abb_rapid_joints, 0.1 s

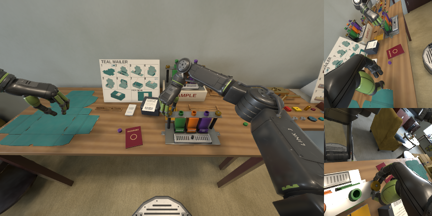R joints 89 16 -83 60 123 -94 -87, 496 -37 140, 0 0 -100, -69 73 0, 26, tips 15 26 124, 24 67 126, 7 66 125, -10 40 66, -21 39 59. L joints 97 84 -75 95 121 -86 -46, 399 399 237, 0 0 -100, -47 88 -1, 14, tips 15 -32 124, 23 -61 126, 7 -61 125, -10 -40 66, -21 -39 59. Torso joints 357. Base. Head 0 43. Camera 105 3 531, 73 0 -68, 0 -100 0
T_ROB_R: MoveAbsJ [88.9,16.4,-83.0,60.0,122.7,-94.0,-87.2], vmax, fine, tool0;
T_ROB_R: g_MoveTo 25.7;
T_ROB_R: Set_thumb [14.8,26.1,124.0];
T_ROB_R: Set_index [23.9,67.1,125.9];
T_ROB_R: Set_middle [6.7,66.5,125.4];
T_ROB_R: Set_ring [-10.2,40.0,66.0];
T_ROB_R: Set_little [-21.4,38.8,59.3];
T_ROB_L: MoveAbsJ [96.7,84.3,-75.0,95.4,120.6,-85.9,-45.9], vmax, fine, tool0;
T_ROB_L: g_MoveTo 13.9;
T_ROB_L: Set_thumb [14.8,-32.2,124.2];
T_ROB_L: Set_index [23.5,-61.4,125.6];
T_ROB_L: Set_middle [6.5,-60.8,125.1];
T_ROB_L: Set_ring [-9.7,-40.0,65.9];
T_ROB_L: Set_little [-21.3,-38.7,59.3];
Set_torso [356.6];
Set_base [0.0,0.0,0.0];
Set_head [0.0,42.9];

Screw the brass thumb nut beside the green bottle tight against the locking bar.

T_ROB_R: MoveAbsJ [88.6,18.9,-82.6,63.6,122.3,-90.1,-81.3], vmax, fine, tool0;
T_ROB_R: g_MoveTo 21.2;
T_ROB_R: Set_thumb [14.8,29.0,124.5];
T_ROB_R: Set_index [23.7,66.6,125.6];
T_ROB_R: Set_middle [6.7,64.5,125.4];
T_ROB_R: Set_little [-21.3,38.8,59.0];
T_ROB_L: MoveAbsJ [96.7,84.3,-75.0,95.5,120.5,-85.9,-45.8], vmax, fine, tool0;
T_ROB_L: Set_thumb [14.8,-32.4,124.1];
T_ROB_L: Set_index [23.3,-62.0,125.3];
T_ROB_L: Set_middle [6.5,-61.3,124.4];
T_ROB_L: Set_ring [-9.7,-40.0,66.0];
T_ROB_L: Set_little [-21.0,-38.6,59.2];
Set_base [0.1,-0.1,0.0];
Set_head [0.1,42.9];
